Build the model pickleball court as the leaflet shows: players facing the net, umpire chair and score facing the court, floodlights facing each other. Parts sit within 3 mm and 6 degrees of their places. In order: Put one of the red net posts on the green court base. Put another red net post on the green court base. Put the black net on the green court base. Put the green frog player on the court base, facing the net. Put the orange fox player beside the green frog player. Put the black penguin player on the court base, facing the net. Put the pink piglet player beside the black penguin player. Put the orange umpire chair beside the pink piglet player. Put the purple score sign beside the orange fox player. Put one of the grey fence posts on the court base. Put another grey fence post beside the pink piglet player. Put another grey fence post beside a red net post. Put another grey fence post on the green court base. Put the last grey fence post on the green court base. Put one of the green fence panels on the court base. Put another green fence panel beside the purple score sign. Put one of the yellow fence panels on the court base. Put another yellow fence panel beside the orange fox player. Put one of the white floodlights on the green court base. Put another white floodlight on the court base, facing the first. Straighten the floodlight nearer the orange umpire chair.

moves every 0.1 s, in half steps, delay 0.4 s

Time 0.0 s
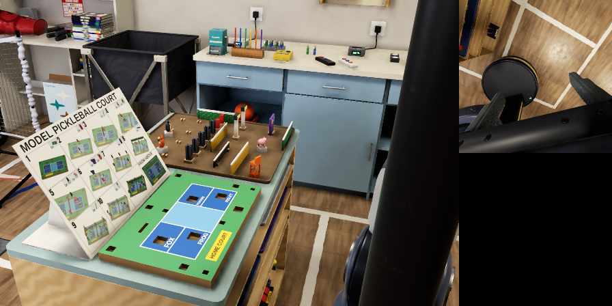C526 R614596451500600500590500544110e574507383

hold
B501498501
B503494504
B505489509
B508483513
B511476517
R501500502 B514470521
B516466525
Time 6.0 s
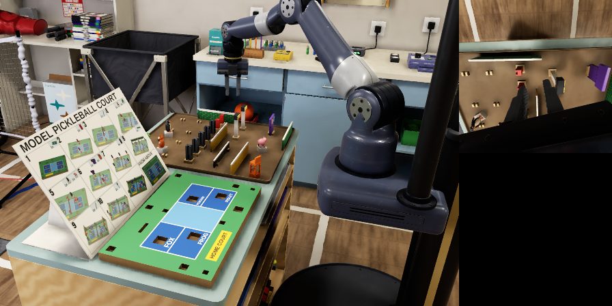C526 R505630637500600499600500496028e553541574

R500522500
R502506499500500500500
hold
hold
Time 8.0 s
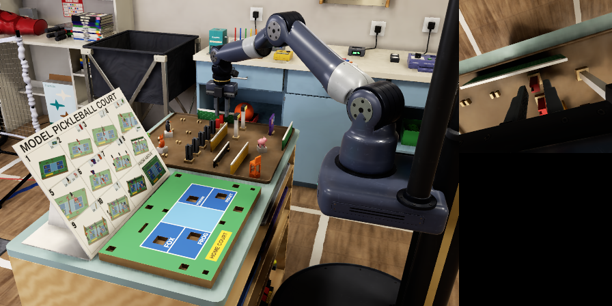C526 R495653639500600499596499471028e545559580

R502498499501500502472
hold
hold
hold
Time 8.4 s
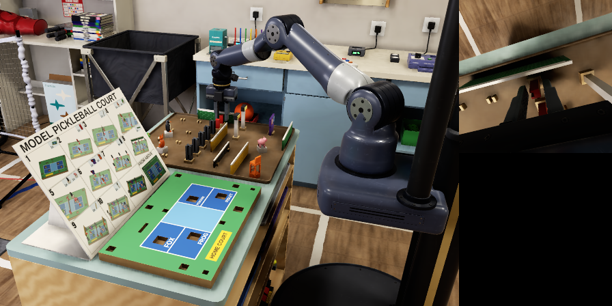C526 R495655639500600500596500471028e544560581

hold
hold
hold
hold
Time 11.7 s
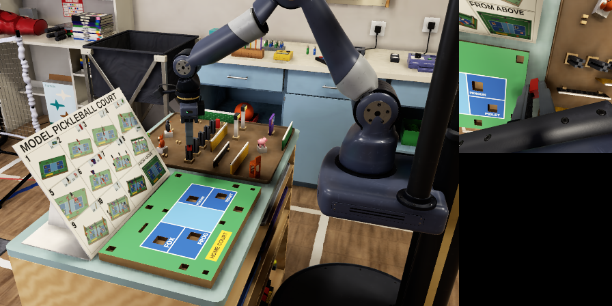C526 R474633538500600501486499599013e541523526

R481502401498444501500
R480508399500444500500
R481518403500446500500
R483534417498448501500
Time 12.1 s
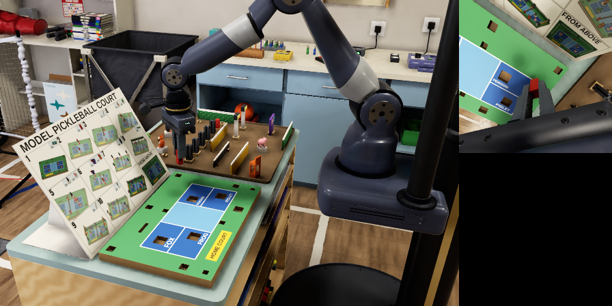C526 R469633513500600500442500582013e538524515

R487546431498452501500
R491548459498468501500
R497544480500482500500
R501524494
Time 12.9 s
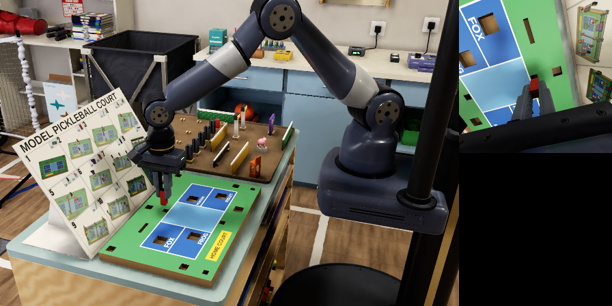C526 R463646483500600500405500531013e529535499

hold
R502496503
hold
R502498503
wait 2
R501498502
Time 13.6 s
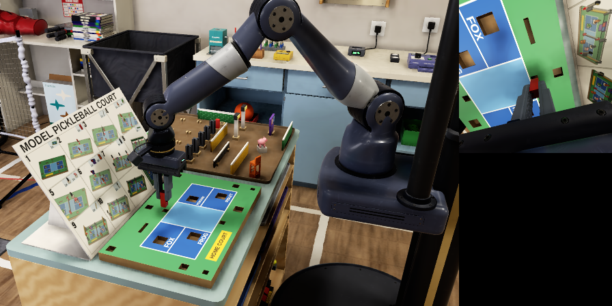C526 R463647483500600500405500532013e529536499

R501504502
R503514500
R504520499499498498500
R503516500
R501510502498500501500
R501508502
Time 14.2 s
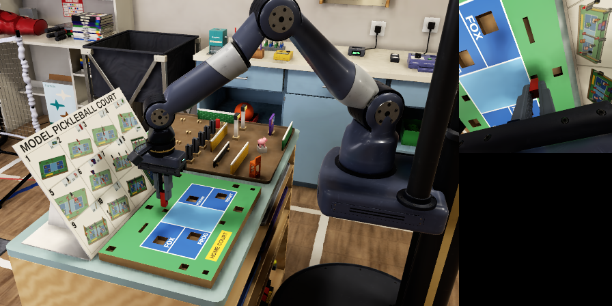C526 R463647484500600500405500532013e528536499

R501510502
R501512502
R501508502
hold
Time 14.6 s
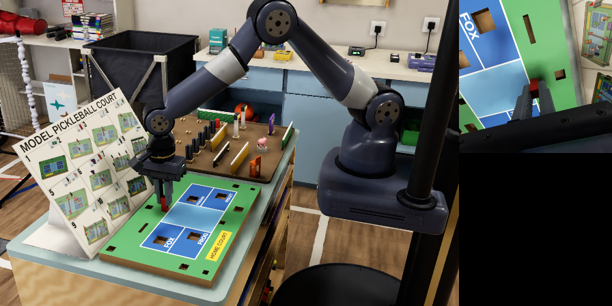C526 R463651484501600500405501531013e527538499

R501500502
hold
hold
R501500502500500500510
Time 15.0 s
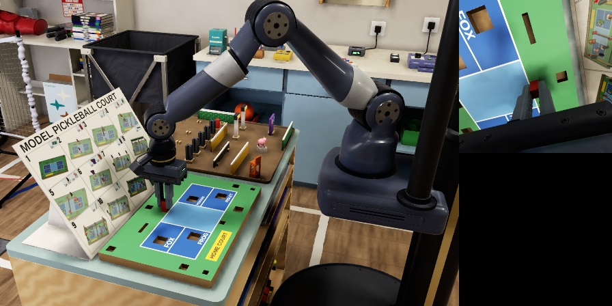C526 R463653484500600499405501531013e526539499

R501500502500500500509
hold
R503498500
R503484500
R503458500
R505440519500500500506
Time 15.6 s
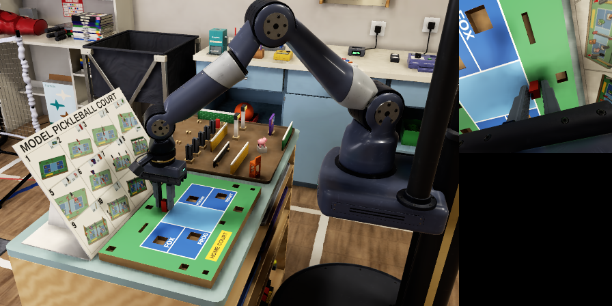C526 R463654484501600499405501531022e526539499

R512440551
R518456579
R521472595
R522486604
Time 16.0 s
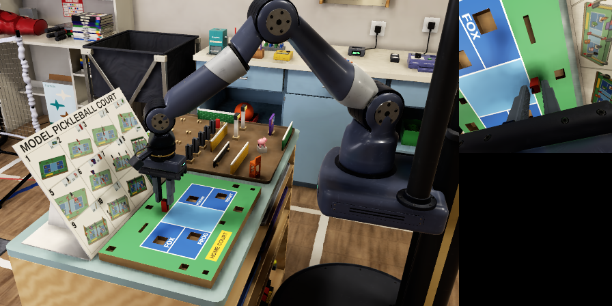C526 R463648484500600500405501531022e527537499

R522494604
R524496606
R522498604
R522498604
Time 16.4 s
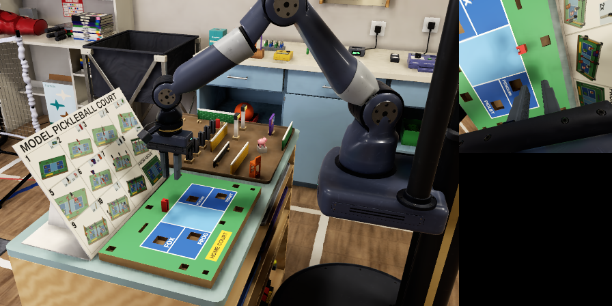C526 R467640501500600499405501531023e533530507

R521498602
R523498601
R521500602
R521500602503498500500
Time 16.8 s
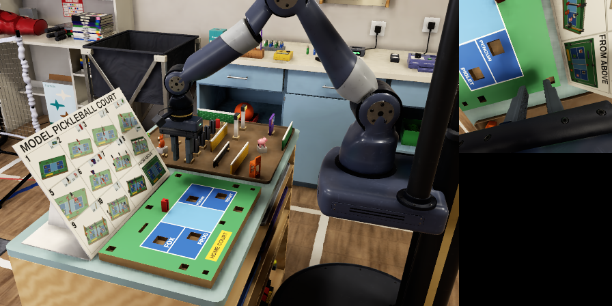C526 R471640524500600499405501531028e536526519

R523498601
R522498604
R522500604500500500500
R521500602
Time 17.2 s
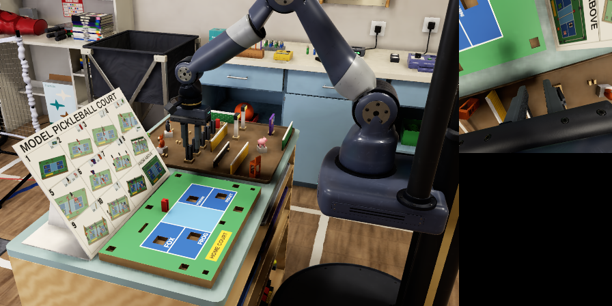C526 R475640544500600499405501531028e538526530

R523498601
R522498604
R521498602
R521498602
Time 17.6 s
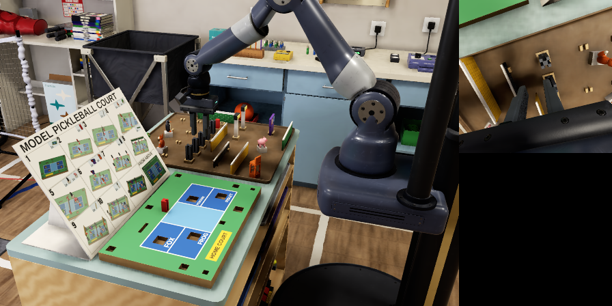C526 R480640569500600499405501530028e540528541

R522500604
R521502602
R520504601
R521508595
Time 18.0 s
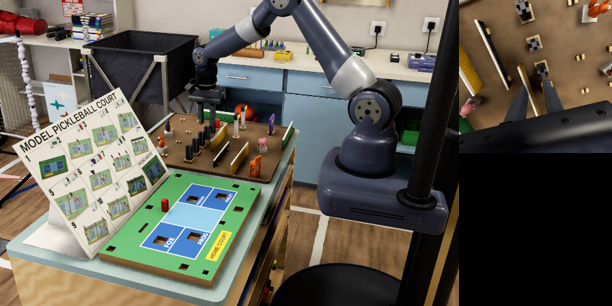C526 R485640592500600499405501530028e542531552

R519516587
R517524571
R510532545
R504526522
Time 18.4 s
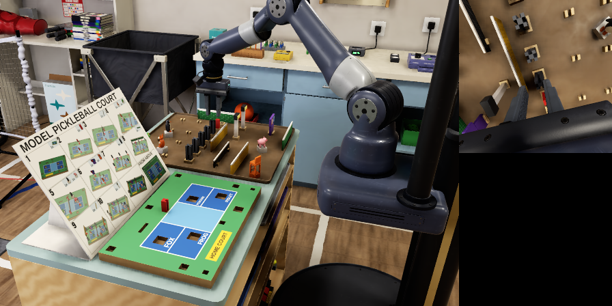C526 R489640614500600499405501530028e544539564

R502510506
hold
hold
hold
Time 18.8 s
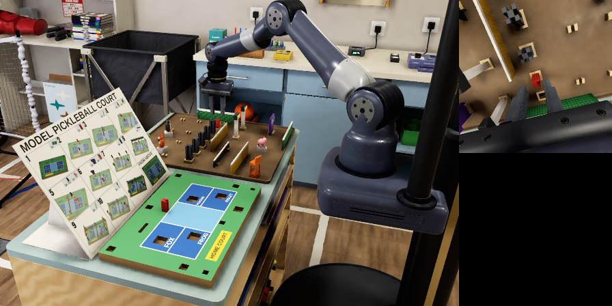C526 R492646627500600499405501530028e544548573

hold
hold
R499500496
hold
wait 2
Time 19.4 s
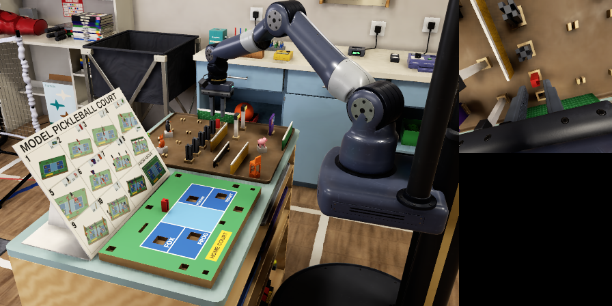C526 R492647628500600500405500530028e544549573

R502512499
R502526499
R500532497
R502528499
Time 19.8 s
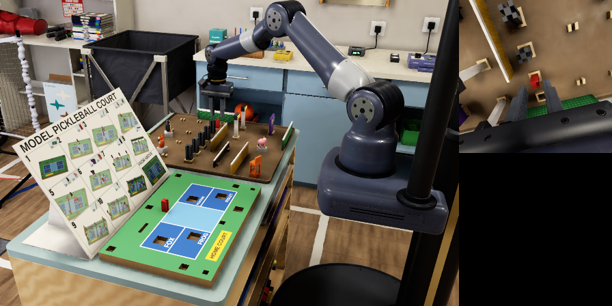C526 R491647628500600500405500530028e543549573

R502520499
R502512499
hold
hold
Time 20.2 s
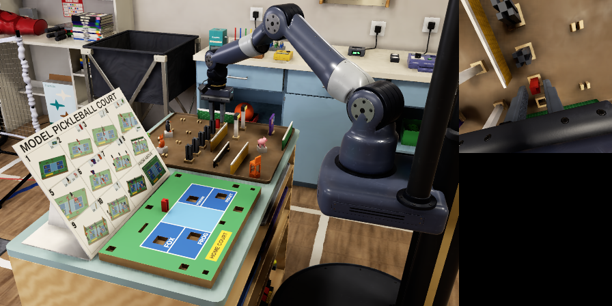C526 R491652628500600500405500530028e543552574

R502498499500500500472
hold
hold
hold
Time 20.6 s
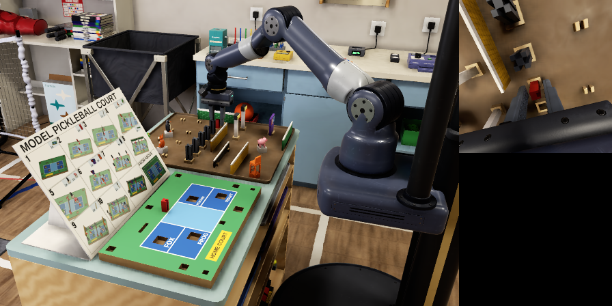C526 R491655627500600500405500530028e542553575

hold
hold
hold
hold
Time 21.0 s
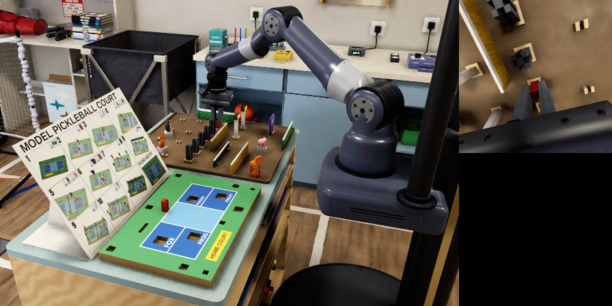C526 R491655627500600500405500530013e542553575

R502470499
R502438499
R500410497
R503404488
R504422454
R508450415
R508476395
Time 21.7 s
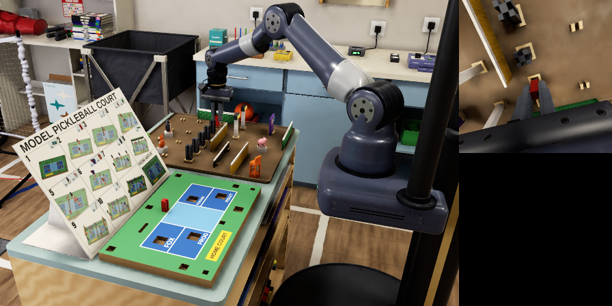C526 R491649627500600500405500530013e543550573

R508492390
R507502388
R509504387
R508504390
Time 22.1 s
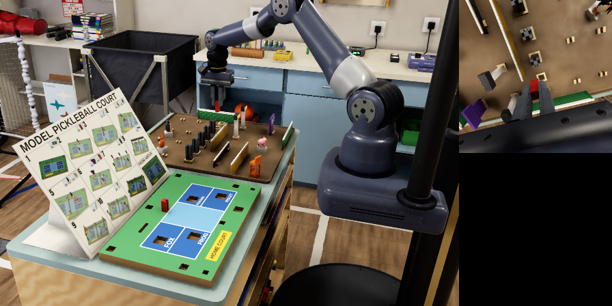C526 R492633618500600500405500530013e547537565

R507504388
R507506391
R508506390
R508506393
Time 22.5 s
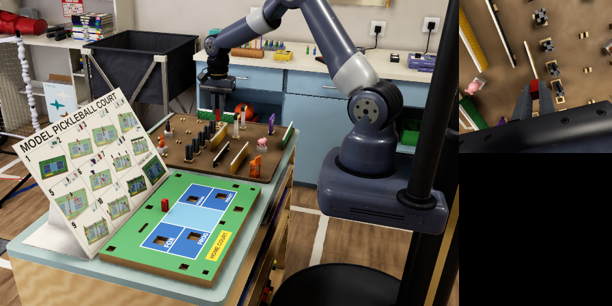C526 R493633594500600500405500530013e549526552

R507506391
R507506388
R507506391
R507504391
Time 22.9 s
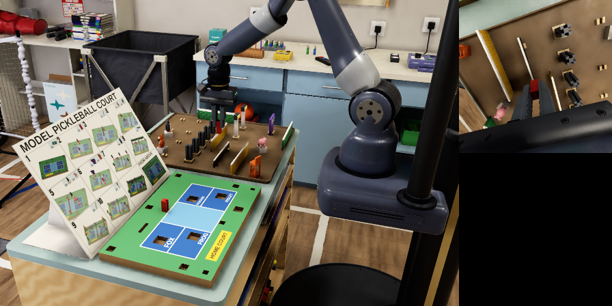C526 R495634570500600500405500530013e551519540

R508506390
R508506390
R508506393
R506506394
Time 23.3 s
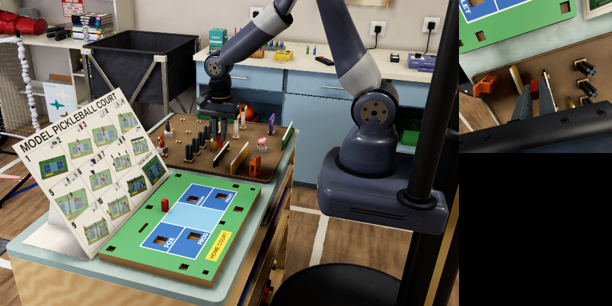C526 R496636546500600500405500530013e552516529

R505506392498502501500
R505506390
R507506388
R507508391
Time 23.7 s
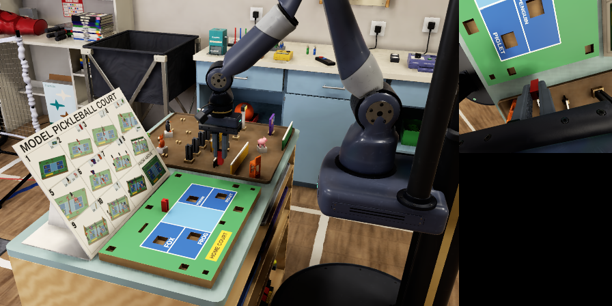C526 R498637521501600501405500530013e552514518

R506512397
R505520402
R505526412
R503532439
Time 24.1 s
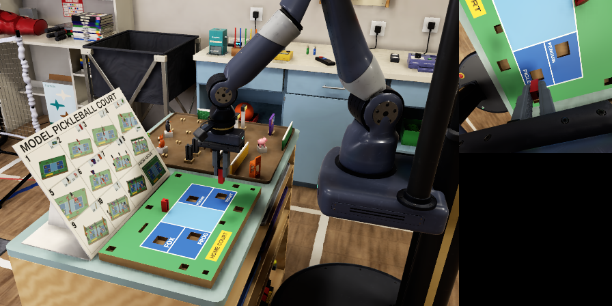C526 R499639497500600501405500531013e552515507

R500534464
R501522484
hold
hold
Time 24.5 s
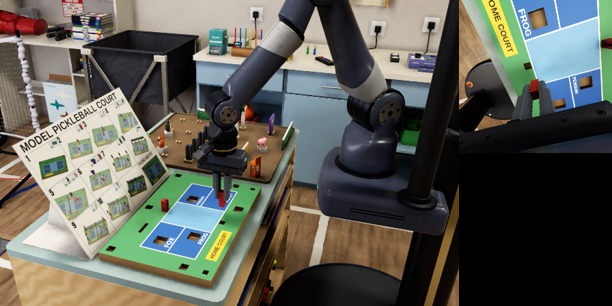C526 R500643476500600501405500531013e549518496

hold
hold
hold
R501498504
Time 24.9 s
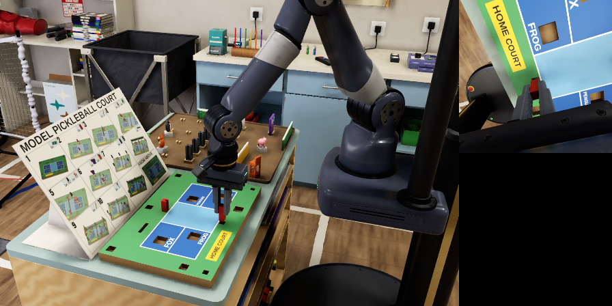C526 R500648471500600500405500531013e546521492

hold
R501500504
hold
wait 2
R503504500
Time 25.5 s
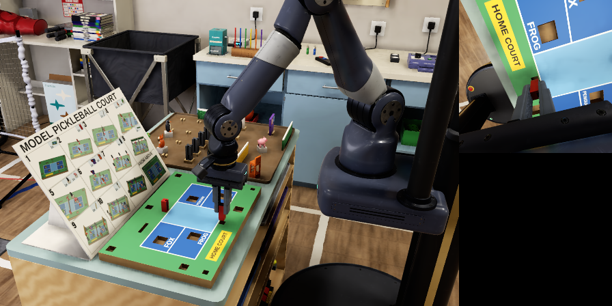C526 R500648471500600500405500531013e546521492

R502508499
R500510500
R501508502
R501510502
R501512502
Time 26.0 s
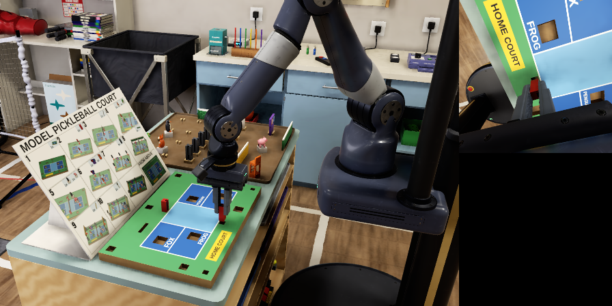C526 R500649471500600500405500531013e546522492

R501512502
R501510502
R501506502
hold
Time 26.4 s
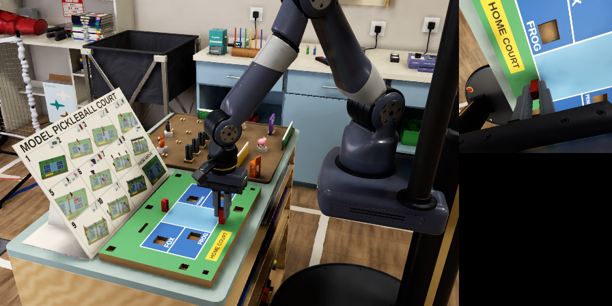C526 R500652471500600500405500531013e545523491

hold
R501500502500500500510
R501500502500500500509
hold
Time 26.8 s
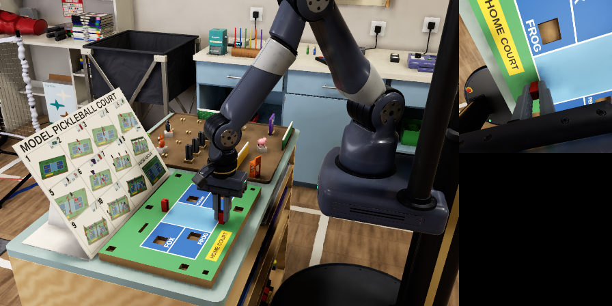C526 R500653471500600500405500531013e543524491

hold
R501484502
R501458502
R502442522500500500496
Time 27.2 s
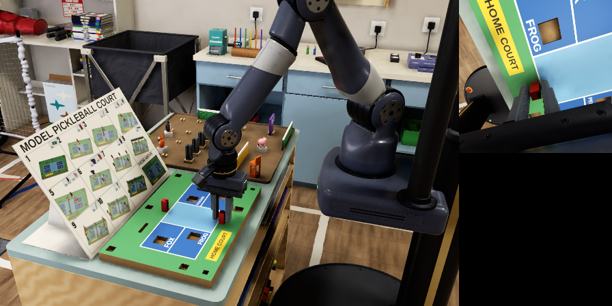C526 R500654471500600500405500531022e543524491

R500444556
R499460584
R500478598
R501492603
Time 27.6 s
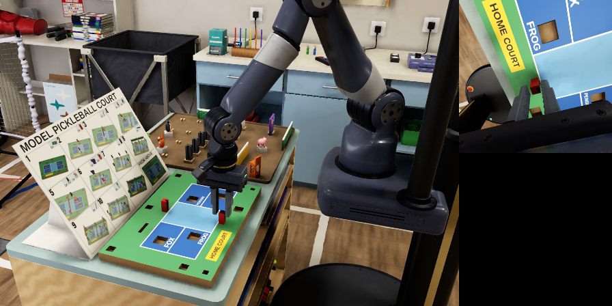C526 R500648471500600500405500531018e545522492

R501498606
R499502610
R499504610500498500500
R499504607
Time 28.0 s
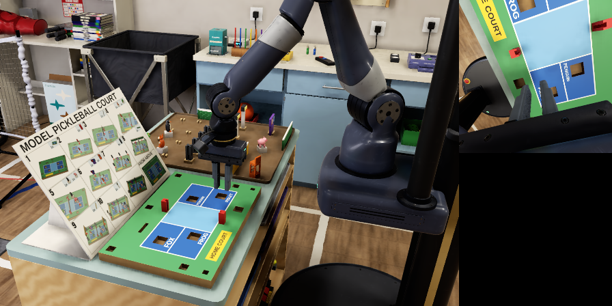C526 R500641490500600500405500531018e551516502

R499502607
R498502605
R498504605
R499504607
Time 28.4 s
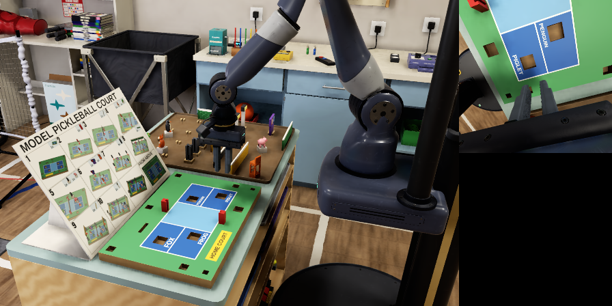C526 R499641513500600499405501530018e551515513

R499504607
R499506607503498500500
R496510606
R497514601
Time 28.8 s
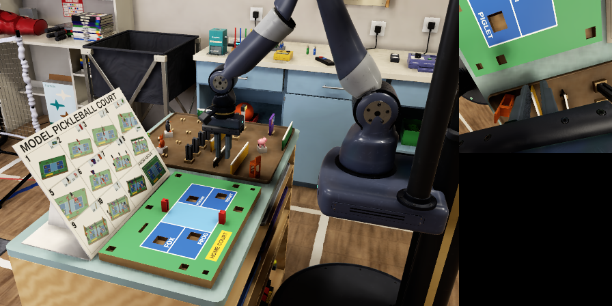C526 R499642536500600499405501530018e550516524

R499520590
R500528571
R500532546
R500526523
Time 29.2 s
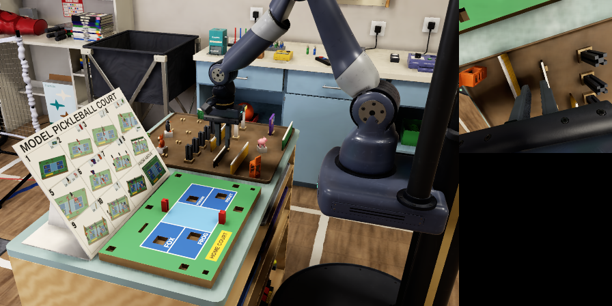C526 R498644559500600499404500529018e548520536

R502514509
hold
hold
hold
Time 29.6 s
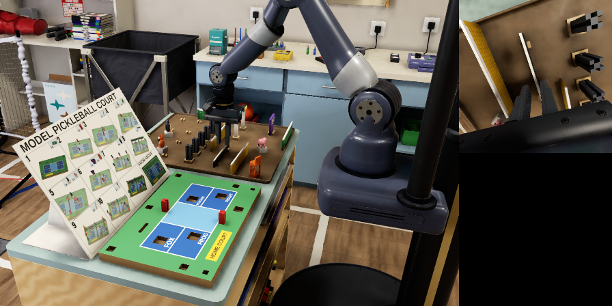C526 R498650573500600500404500529018e545525545

hold
hold
R500498497
hold
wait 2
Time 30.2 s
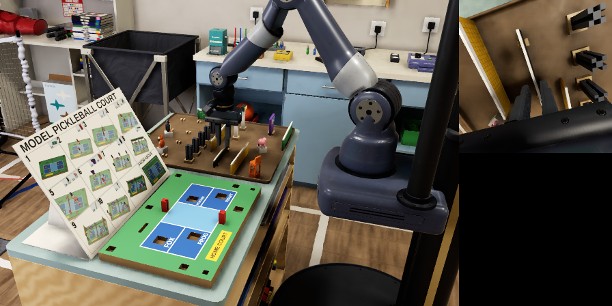C526 R498651573500600500404500529018e544527547

R502526499
R502548499
R500540500
R500518500
hold
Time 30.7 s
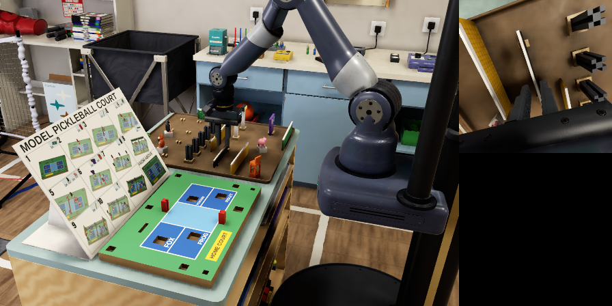C526 R498651573500600500404500529018e544526546

hold
R502498499500500500482
hold
hold
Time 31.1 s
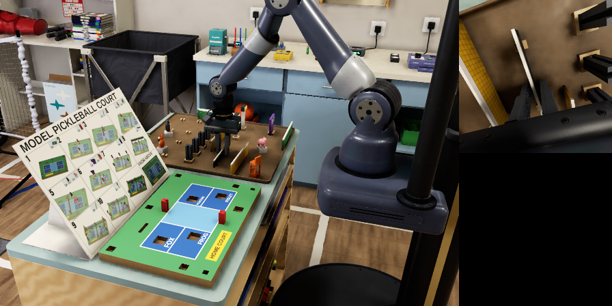C526 R498659573500600500404500529018e540531549

R501500502
hold
hold
hold
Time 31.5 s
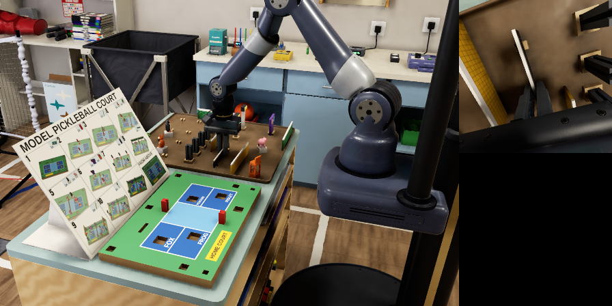C526 R498659573500600500404500529004e540531548

R502472496
R499446486500504500500
R494440454500522500500
R492450421500540500500
R488462400500550500500
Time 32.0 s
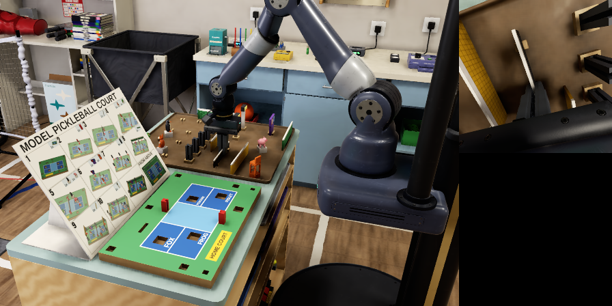C526 R498659573500600500404500529003e540531549

R488474396500552500500
R487482391497552500500
R487486391497552500500
R487486391498552501500
